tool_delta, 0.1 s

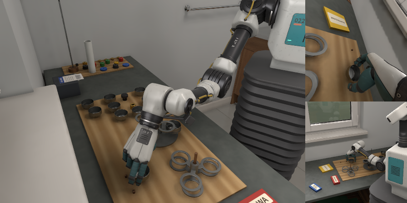R -37 500 430, -19 98 5, -29 0 -96, 65, tips 15 7 124, 23 86 126, 6 87 125, -10 40 66, -21 39 59. Base. Camera 1320, 0 52 85, 100 0 0

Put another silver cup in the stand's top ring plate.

R500500500500500500491t500506500i500490500m500495500r500501499l500500500 B500500500
